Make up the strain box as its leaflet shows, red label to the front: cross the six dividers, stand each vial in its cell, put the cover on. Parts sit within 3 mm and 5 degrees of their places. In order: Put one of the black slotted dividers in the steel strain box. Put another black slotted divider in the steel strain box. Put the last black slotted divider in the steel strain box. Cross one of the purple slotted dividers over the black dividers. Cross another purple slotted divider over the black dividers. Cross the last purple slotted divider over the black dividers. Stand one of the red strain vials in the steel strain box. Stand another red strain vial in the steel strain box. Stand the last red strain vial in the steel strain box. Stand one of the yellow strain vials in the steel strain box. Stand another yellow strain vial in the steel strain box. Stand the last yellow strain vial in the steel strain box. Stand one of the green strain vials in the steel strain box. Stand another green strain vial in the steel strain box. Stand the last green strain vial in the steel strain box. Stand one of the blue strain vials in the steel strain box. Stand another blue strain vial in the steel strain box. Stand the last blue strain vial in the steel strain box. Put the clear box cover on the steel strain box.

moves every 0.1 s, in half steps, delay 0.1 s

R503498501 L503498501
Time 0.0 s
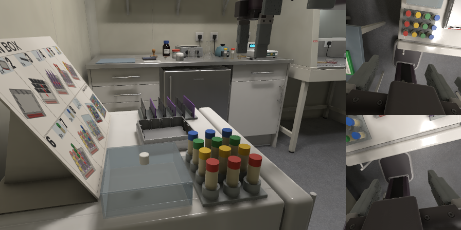C520 R547515399499600500486500599094e560389404 L538494333499600500486500599094e577379331

B501496501
B504486502
B508472504
B512460506
B515450508
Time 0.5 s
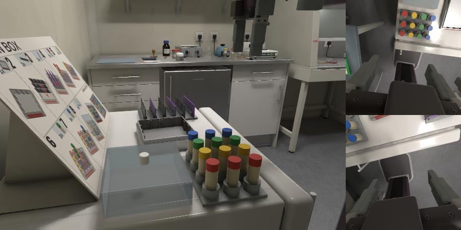C520 R543515407499600500485500599094e555389413 L535494341499600501485499599094e573380340

B517443509
B517440509
B517441509
B515446508
B513455507
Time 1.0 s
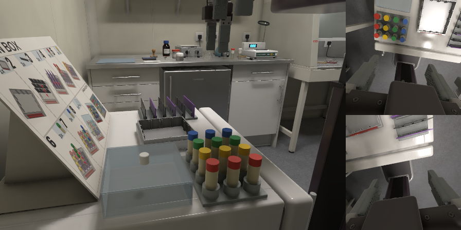C520 R528515435500600500482500598094e541389439 L522494368500600500481500598094e561379367

R504498495 B510466505
B506480503
hold
hold
hold
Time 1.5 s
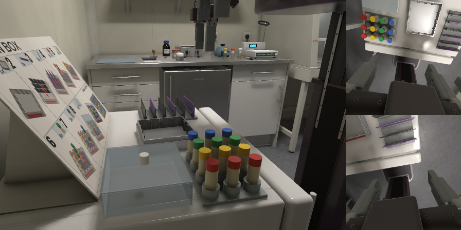C520 R524515442500600500481500598094e537389447 L518494376500600500480500598094e558379375

hold
hold
hold
hold
hold
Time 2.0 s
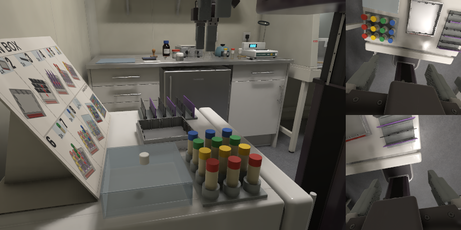C520 R524515442500600500481500598094e537389447 L518494376500600500480500598094e557379375

hold
R497506499500488500460 L502506487
R488516500500474500460 L500516472
R478532499500452500460 L496534447
R470544497500432500466 L493548423
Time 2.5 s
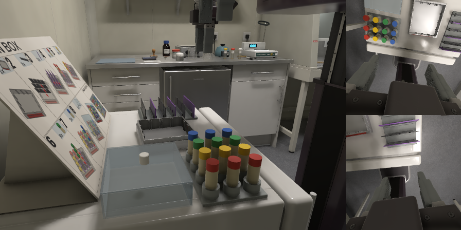C520 R521519442500600500463500593047e533393446 L518498370500600500480500598094e555382371

R466552497500420500500e462552495 L492556406e479522469
R463554497500416500500e463556497 L493560399e462550434
R464554498498414501500e461556498 L496564397e463556427
R462554500498412501500 L493562396e473560428
R461556498498412501500 L495560403
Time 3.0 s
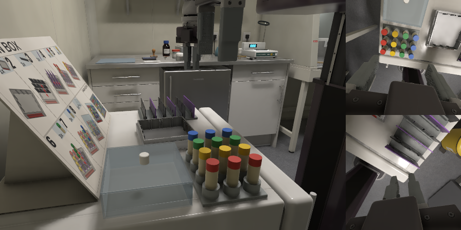C520 R511534441500600500409500541022e522407445 L515514344500600501480499598094e546396354

R461556498498414501500 L494554413
R464562498498422501500 L497538434
R469568500498434501500 L498522459
R481558500498460501500 L500508481
R491542501498484501500
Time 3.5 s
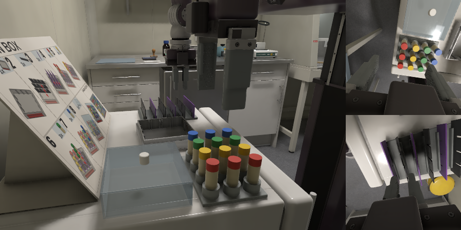C520 R503551441500600500402500479022e513424444 L513523328500600501480499598094e544405344

R498520501498496501500
Re524512509 L502498503500500500500
Re527506509
Re527506509
Re527506509
Re527506509
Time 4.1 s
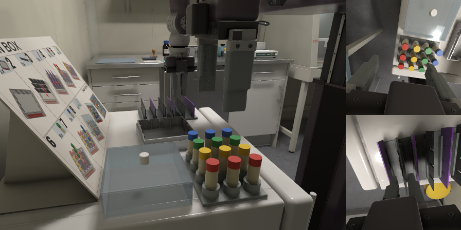C520 R503553441500600500403500477022e512427444 L514523328500600500480500598094e544405344

Re527506509
R502498503e519504507 L504496502
Re519504507
Re519504507
Re519504507 L501498502
Re519504507
R503498501
hold
R502508503
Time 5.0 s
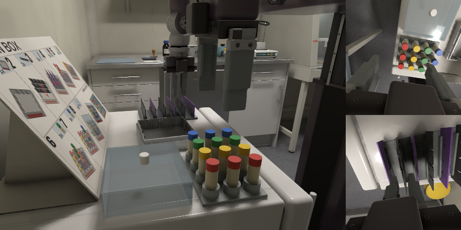C520 R503553441500600500403500477022e512427444 L514523328500600500480500598094e544405344

R503524505498500501500
R501532506
R500530504e508532505 Le497502499
R502522503e511524503 Le496502498
R503512501e507516500 Le496502498
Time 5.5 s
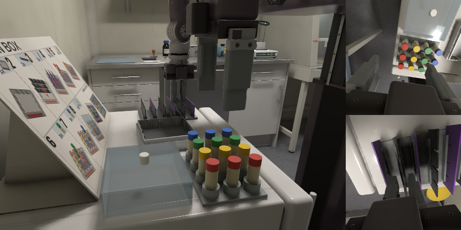C520 R503560441499600499403499477022e512432444 L514523328500600500480500598094e544405344

R503504501e502506499
Re502504499
R501500502
R501498502500500500478
hold
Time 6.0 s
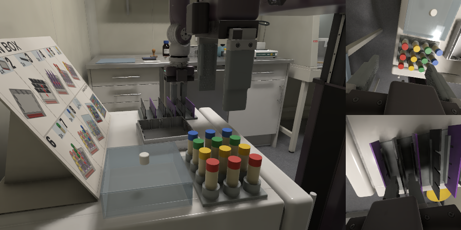C520 R503561441499600499403499477020e512435444 L514523328500600500480500598094e543405343

hold
R503500501
hold
hold
R503484501
R503466501
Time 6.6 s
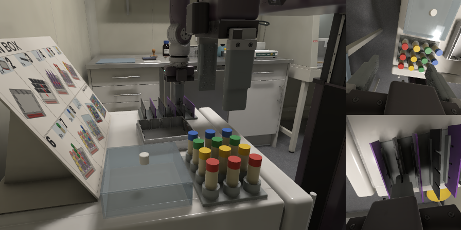C520 R503561441499600499403499477002e512434444 L514523328500600500480500598094e543405343

R502442499
R502430492
R502440464
R500462430
R498482401
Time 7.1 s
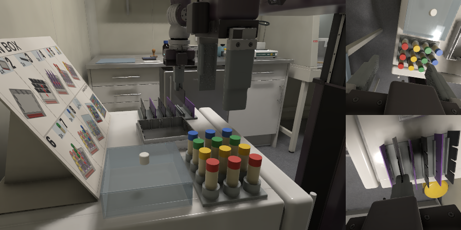C520 R502546434499600500403499478002e515420438 L514523329500600500480500598094e544405343

R494494382499498498500
R491498374
R494500375500498500500
R495504391
R496510413497498499500
